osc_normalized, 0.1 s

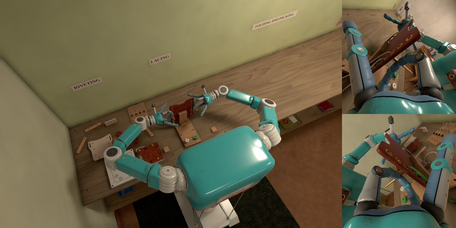R 460 -73 213, 0 99 -14, -1 -14 -99, 0, tips 0 -6 111, 93 0 111, 0 6 112, -90 0 113. L 460 82 213, 0 -99 -14, 0 -14 99, 0, tips 0 6 111, 93 0 112, 0 -7 111, -90 0 113. Base. Camera -244 330 1379, 51 -17 -84, -40 -92 -5

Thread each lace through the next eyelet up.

[-0.031, -0.028, 0.014, -0.014, 0.001, 0.000, 0.99, 0.000, 0.011, -0.010, -0.012, 0.000, 0.011, 0.000, -0.008, -0.007, 0.014, 0.000, 0.011, -0.028, 0.028, 0.014, 0.014, 0.001, 0.000, 1.00, 0.000, -0.011, -0.012, -0.006, 0.000, 0.002, 0.000, 0.012, -0.006, 0.012, 0.000, 0.008, 0.000, 0.000, 0.000]
